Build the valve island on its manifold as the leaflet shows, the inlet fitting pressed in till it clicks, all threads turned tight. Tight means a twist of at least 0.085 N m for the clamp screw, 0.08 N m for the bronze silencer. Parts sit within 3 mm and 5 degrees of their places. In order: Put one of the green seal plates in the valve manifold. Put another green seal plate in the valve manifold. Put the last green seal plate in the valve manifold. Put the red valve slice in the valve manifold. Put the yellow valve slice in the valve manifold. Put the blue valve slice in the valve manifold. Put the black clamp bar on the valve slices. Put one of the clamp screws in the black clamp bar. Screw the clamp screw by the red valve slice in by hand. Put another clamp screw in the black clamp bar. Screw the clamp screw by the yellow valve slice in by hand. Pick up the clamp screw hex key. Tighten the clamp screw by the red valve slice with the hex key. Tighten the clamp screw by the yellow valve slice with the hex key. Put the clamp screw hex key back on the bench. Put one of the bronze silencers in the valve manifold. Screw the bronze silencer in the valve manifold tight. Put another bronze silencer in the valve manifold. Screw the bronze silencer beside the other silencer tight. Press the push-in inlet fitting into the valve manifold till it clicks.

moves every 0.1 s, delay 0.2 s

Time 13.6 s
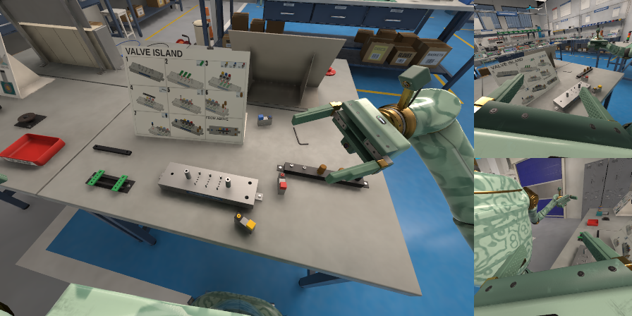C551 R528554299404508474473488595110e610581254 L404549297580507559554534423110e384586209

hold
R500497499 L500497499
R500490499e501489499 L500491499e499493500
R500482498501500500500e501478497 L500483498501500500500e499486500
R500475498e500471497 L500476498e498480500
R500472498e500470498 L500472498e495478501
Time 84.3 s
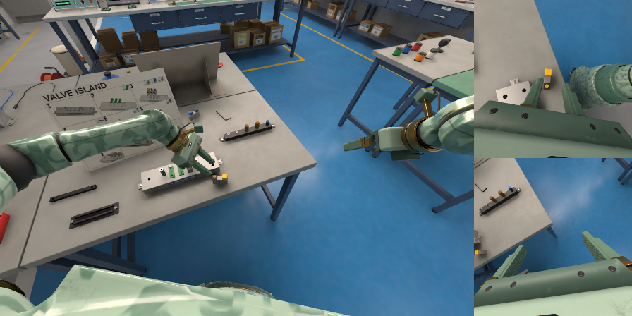C551 R589592331497584554600500505110e631553242 L480624338561579494492499400038e393565296

L500506500
hold
hold
hold
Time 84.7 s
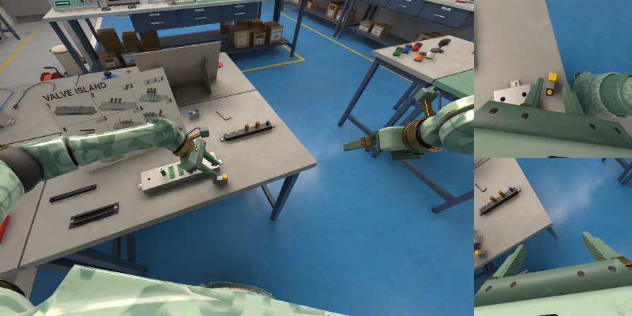C551 R589592331497584554600500505110e631553242 L481628338562579497496500400038e393566296

hold
L499500500
L498500499
hold
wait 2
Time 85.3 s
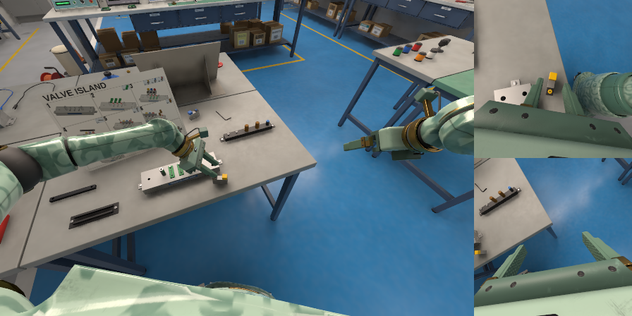C551 R589592331497584554600500505110e631553242 L481628338562579497496500400038e393566295

L501510500
L501521500500499500500
L501527499
L500525499
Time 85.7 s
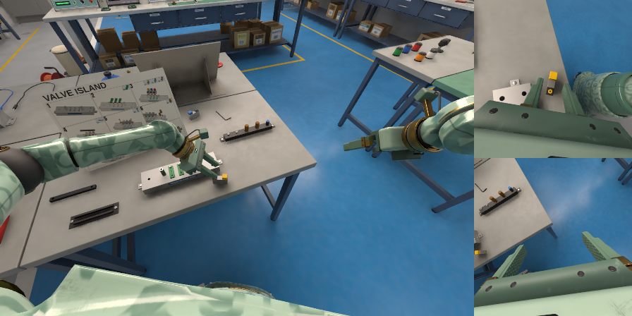C551 R589592331497584554600500505110e631553242 L481632338562579498496500400038e394568295

L500520499
L500514500
L500507500500500500500
hold
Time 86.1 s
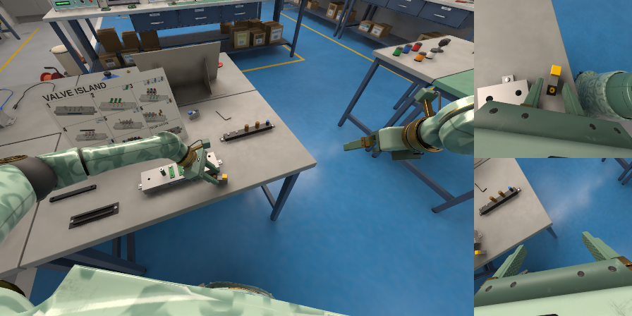C551 R589592331497584554600500505110e631553242 L481641338562579498496500400038e397573294

hold
hold
L500500500500500500462
hold
hold
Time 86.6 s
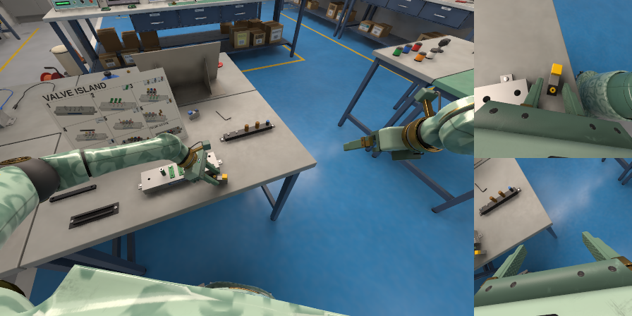C551 R589592331497584554600500505110e631553242 L481641339562579498496500400019e397573294

hold
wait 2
L500491499
L500476499
L499462500
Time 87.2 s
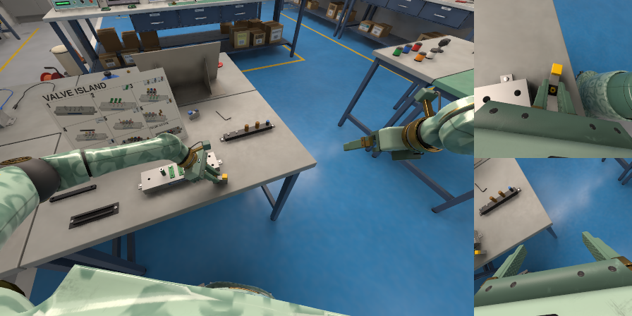C551 R589592331497584554600500505110e631553242 L481640338562579498496500400017e397573294

L500454500
L499451499500504501500
L496451497502510504500
L493460495505519508500
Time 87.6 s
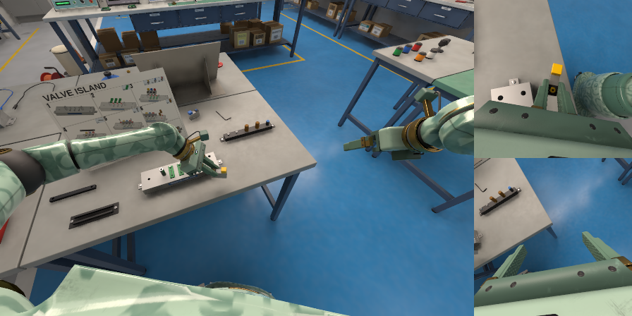C551 R589592331497584554600500505110e631553242 L481625338561579498496500400017e392564296

L489476494509528512500
L488490494512534513500
L487498495515535512500
L487500495517535510500
